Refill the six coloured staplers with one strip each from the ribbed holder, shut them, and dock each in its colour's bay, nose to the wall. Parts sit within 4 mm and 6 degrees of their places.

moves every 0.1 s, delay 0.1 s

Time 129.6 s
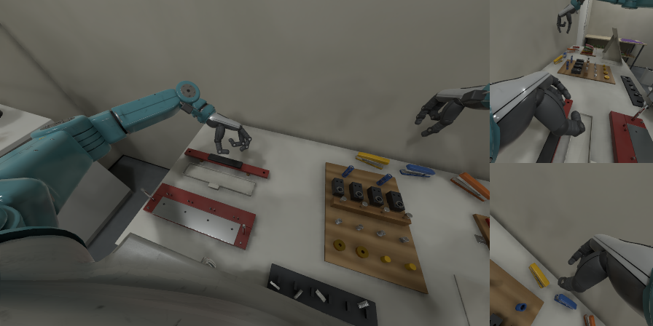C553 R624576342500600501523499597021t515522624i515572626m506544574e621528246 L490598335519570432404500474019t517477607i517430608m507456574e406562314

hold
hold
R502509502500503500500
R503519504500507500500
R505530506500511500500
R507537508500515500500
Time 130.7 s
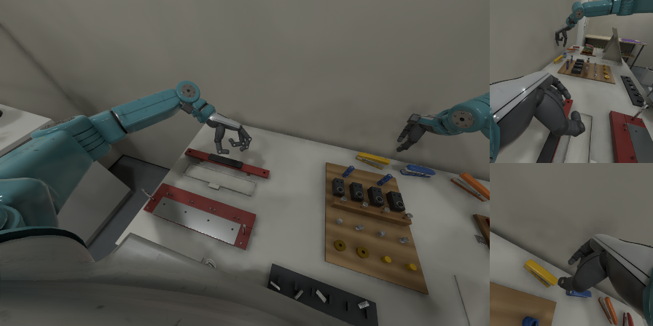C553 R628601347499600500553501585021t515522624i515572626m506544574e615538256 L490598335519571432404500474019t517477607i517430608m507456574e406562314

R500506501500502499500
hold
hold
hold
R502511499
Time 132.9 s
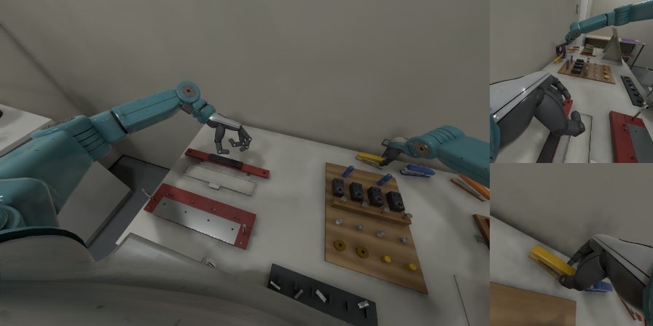C553 R630622348499600501557500582012t516527624i515566626m507544574e612549258 L490598335519570432404500474019t517477607i517430608m507456574e406562314

Rt500504500i501494500
Rt500504500i501494500
Rt500502500i501494500
Rt501506498i501493497m500500499
Rt501513496i502487495m500500497
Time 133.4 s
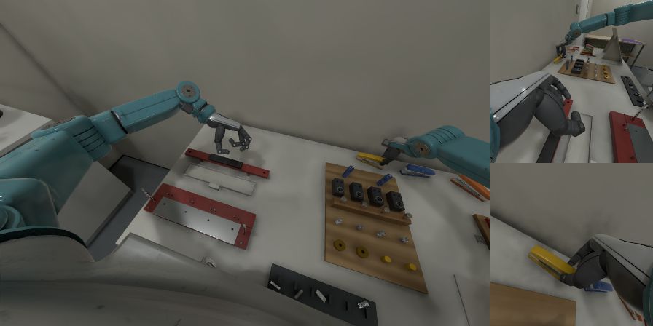C553 R630622348499600501557500582006t515530625i516559627m506544574e612549258 L490598335519570432404500474019t517477607i517430608m507456574e406562314

Rt502519493i503483492
Rm500500497
R500493500t501518494i502482493m500500497 L498506500
R499481500m500500497e505486498 L495517501
R496468499500498500500m500500497 L494525502500499500500
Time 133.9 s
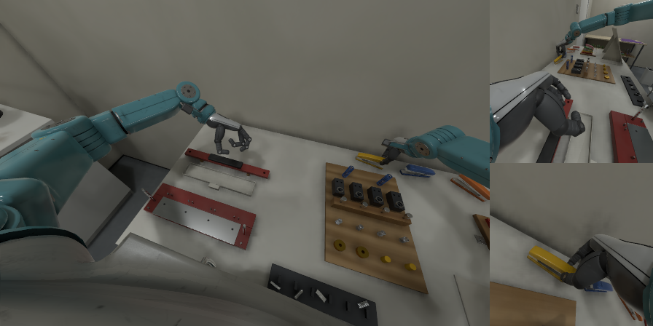C553 R630620348499600501557500582004t515532624i516559625m507544570e613547258 L489600335519571432404500474019t517477607i517430608m507456574e406564314

R490458498500495500500 L493528502
R483453498500491500500t502518494m500500497 L494521501
R476452497499488500500 L497510500
R470455496499485500500m500500497
R466459495500483500500e506479490
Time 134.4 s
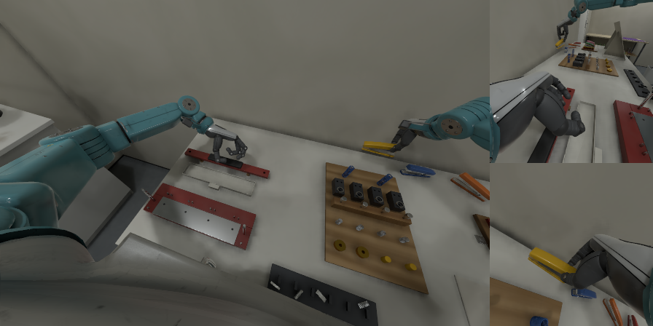C553 R621596346500600501544499590004t515532624i516558625m507544566e618535252 L486610336519570432404500473019t517477607i517430608m507456574e406567312

R464466494500482500500m500501497
R463476494499481501500
R462487495499481501500
R462494495500481500500 L500500501500499500500
R461498495500481500500
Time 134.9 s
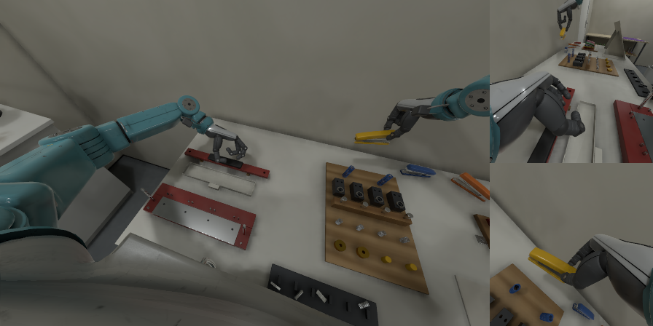C553 R601583343500600501511499599005t515532624i516558625m507545563e619530249 L486609336519571432404500473019t517477607i517430608m507456574e406567312

R462500495499481501500
R462500495499481501500e497498504
R462501494500481500500
R462500494500481500500
R462500495500481501500
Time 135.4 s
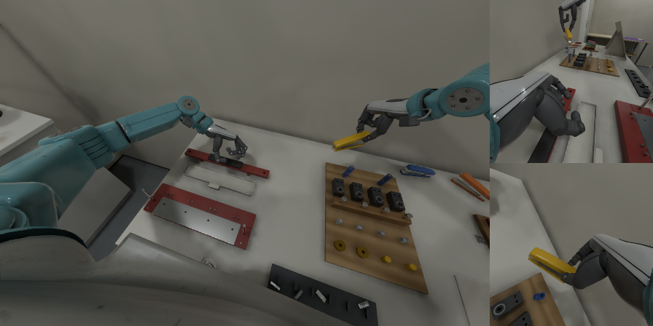C553 R580583340501600500475500597005t515532624i516558625m507545563e618530252 L487610336520571432404500472019t517477607i517430608m507456574e406567312

R462500495500481501500 L500500500
R462500494499481500500
R462500494499481500500
R462500495500481500500e489501515
R462501495500481500500e488500515
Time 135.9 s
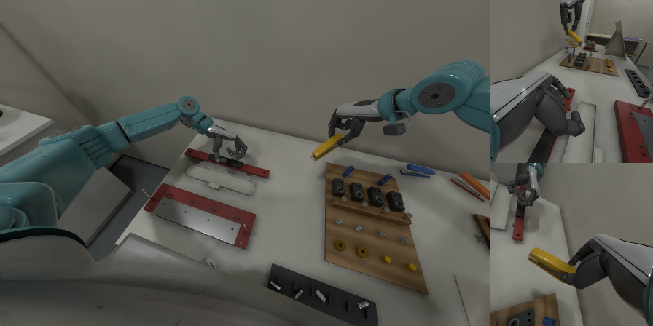C553 R560583337500600500443500582005t515532624i516558625m507545563e613532259 L486610336520571432404500472019t517477607i517430608m507456574e406567312

R462500494500481501500
R462502494499481501500
R462505495499481500500
R462509495500481500500
R463513494500481501500
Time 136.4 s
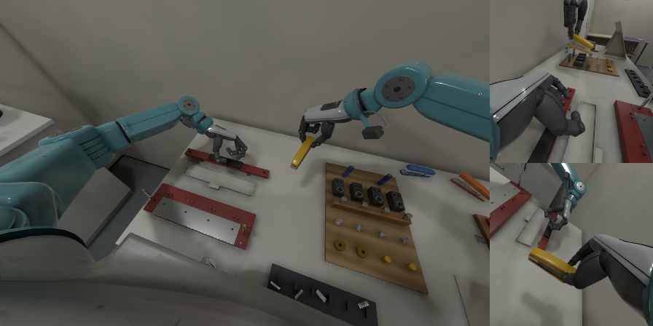C553 R539585334501600500417501556005t515532624i516558625m507545563e604535269 L486610336520571432404500472019t517477607i517430608m507456574e406567312

R463518494500481501500e478512518
R462522495500482500500
R466523495500484500500
R473520496500486500500
R483514497500491500500
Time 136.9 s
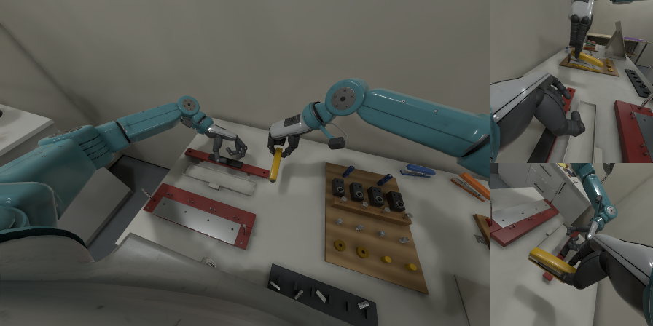C553 R520595331500600500403500526005t515532624i516558625m507545563e592543277 L487610336520571432404500472019t517477607i517430608m507456574e406567312

R492506498t503518495
hold
hold
hold
hold
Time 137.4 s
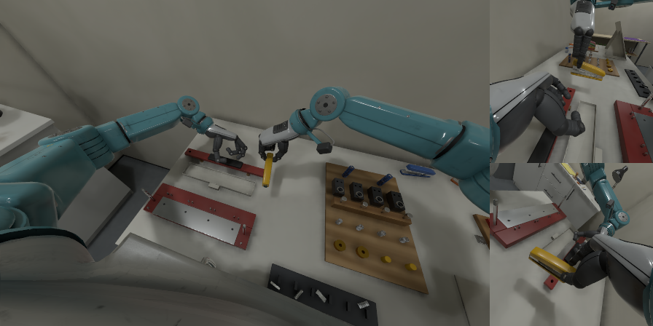C553 R516598331500600500402500521005t515532624i516559625m507545563e590544278 L486610336520571432404500472019t517477607i517430608m507456574e406567312

B500500499
B500500493
B500500481
B499500466
B499500453
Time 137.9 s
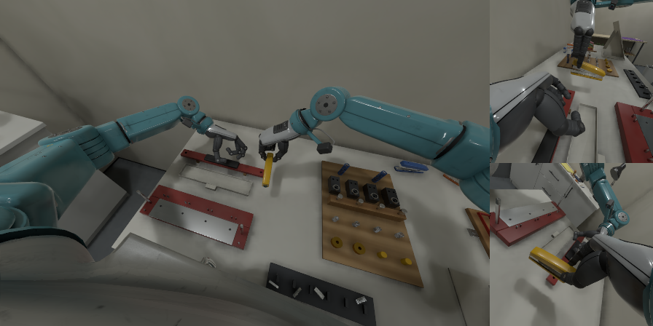C553 R516598331500600500402500521005t515532624i516559625m507545563e590544278 L487610336520570432404500472019t517477607i517430608m507456574e406567312

B499500444
B499500436
B499500431
B499501429
B499501429
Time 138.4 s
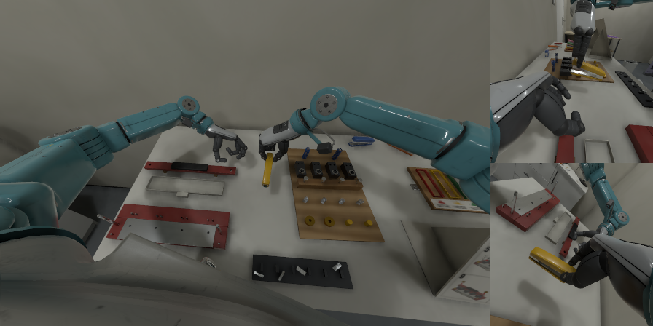C553 R516598331500600500402500521005t515532624i516559625m507545563e590544278 L486610336520570432404500472019t517477607i517430608m507456574e406567312

B499500433
B499500439
B499500448
B499500459
B499500471
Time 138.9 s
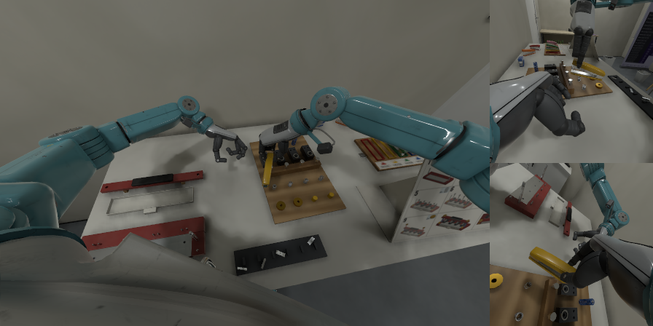C553 R516598331500600500402500521005t515532624i516559625m507545563e590544278 L486610336520570432404500472019t517477607i517430608m507456574e406567312

B499500484
hold
hold
hold
hold
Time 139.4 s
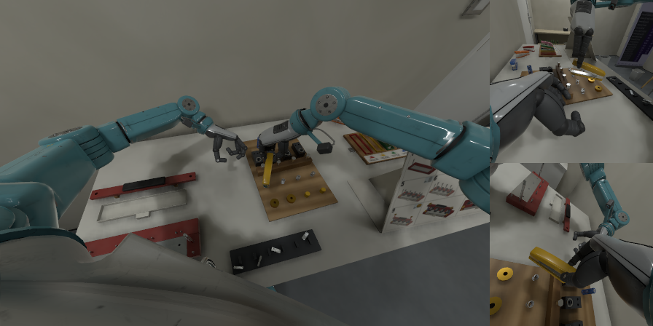C553 R516598331500600500402500521005t515532624i516559625m507545563e590544278 L486610336520571432404500472019t517477607i517430608m507456574e406567312

hold
R494489499500497500500 Lt500502500i500498500
R487479498500494500500
R477475496500489500500 Lt500501500
R469479494500484500500
R464489494500482500500
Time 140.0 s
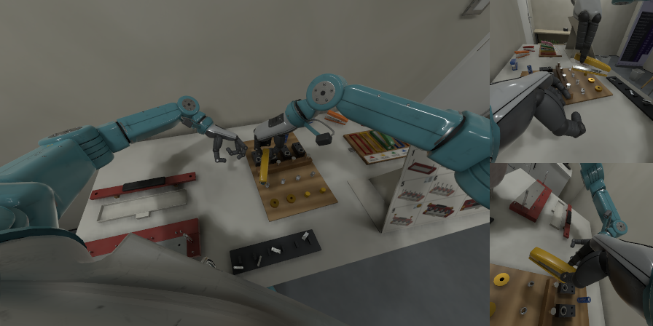C553 R509590330500600500400500508005t515532624i516559625m507545563e583541282 L486610336520571432404500472022t517479607i517428608m507456574e406567312

R464501494500482500500
R467519494500483500500
R471534495500485500500e465517506
R480545497500489500500e471522502
R488549498500494500500e478526499 L500502500
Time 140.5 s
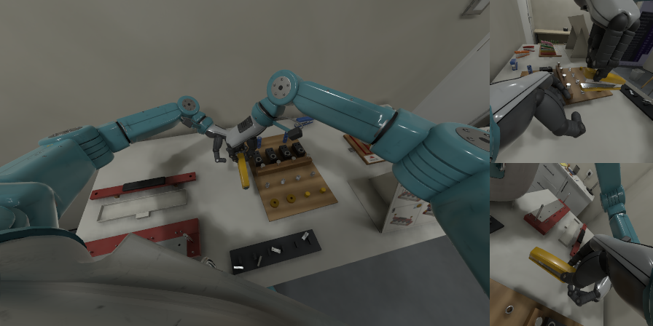C553 R492598327500600500403500478005t515532624i516559625m507545563e564548286 L486610336520571432404500472022t517479607i517428608m507456574e406567312

R493546498500496500500e484524497 L500510500
R495538499e487519496 L500520500
R497526500 L500531498
R499517500 L501537495
R500514501 L503533490
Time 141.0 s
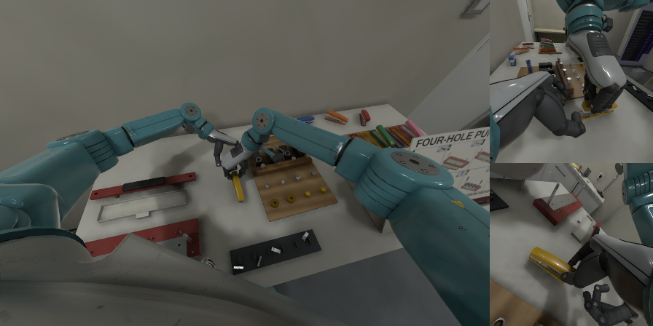C553 R489618326500600500404500473005t515532624i516559625m507545563e557558285 L486620336520570432404500472022t517479607i517428608m507456574e409572311

R500512502 L504526487501501500500
R500507502 L504519486
L504513488
R500501500 L502508493
L501504496
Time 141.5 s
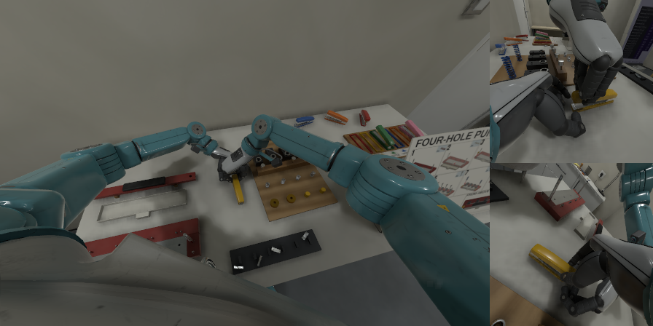C553 R489622327500600500404500473005t516532624i516558625m507545563e556560284 L488631329519571432404500473022t517479607i517428608m507456574e410577308

hold
hold
hold
L500501499t500495500i500505500
L501502497
Li500505500
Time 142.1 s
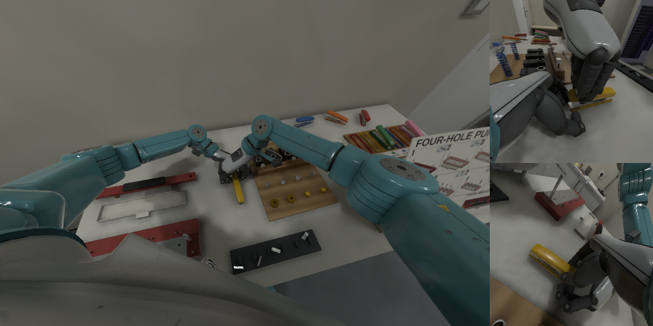C553 R489622327500600500404500473005t516532624i516558625m507545563e556560284 L489632328519571432404500473017t517476607i517431607m507456574e410577308

R500501500500499500500 Li501505500
Lt500498500i501505500
Rt501518494 Lt500498500i501505500
Lt499497500i500505500
Lt500496500i500502500
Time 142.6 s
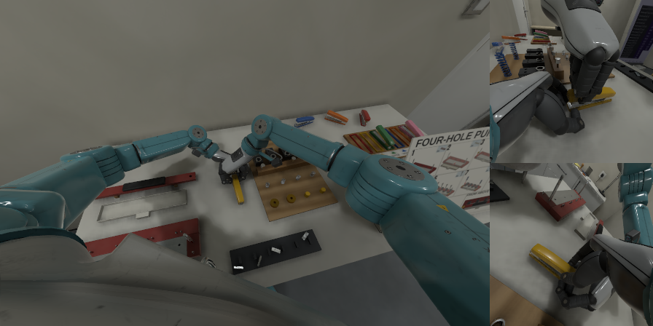C553 R489622327500600500404500472005t515532624i516559625m507545563e555560284 L489632328519571432404500473010t518472607i518438608m507456574e409577307

Lt499499499
Lt500496498i501505498m500500498
Lt500492496i501508496m500500497
R500499500 Lt500491496i501509495m500500497
R501491497 Lm500500497
R502483494 Lm500500497
R503479490 Lm500500497
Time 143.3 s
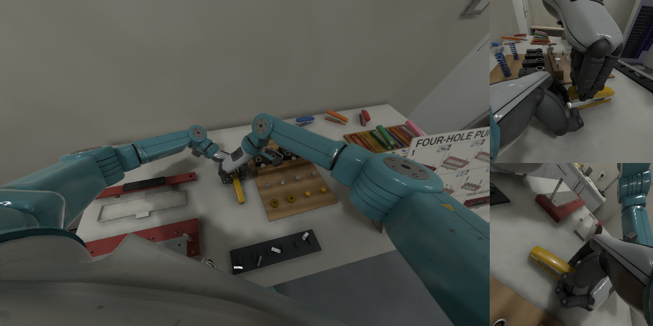C553 R489619325500600500404500472005t515532624i516559625m507545563e559558284 L489632328520571432404501473009t518471607i518438608m507456569e409577307

R504478486 Lm500500497
R505480482500501500500e524488500
R505483479e525488499 Lm500500497
R506487477e523492497
R507492475e522495495 Lm500500497
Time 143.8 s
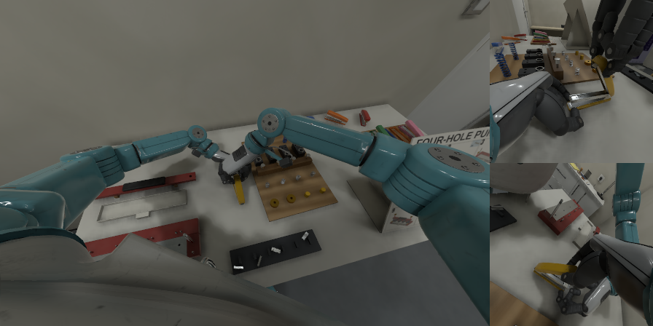C553 R492608316500600501404501473005t514532624i516559625m507545563e571552284 L489632328520571432404501473009t518471607i518438608m507456565e409577307

R507496474e521497494
R507500473e520500494
R507505475e517502494
R507509476e516503493
R507513477e514507492
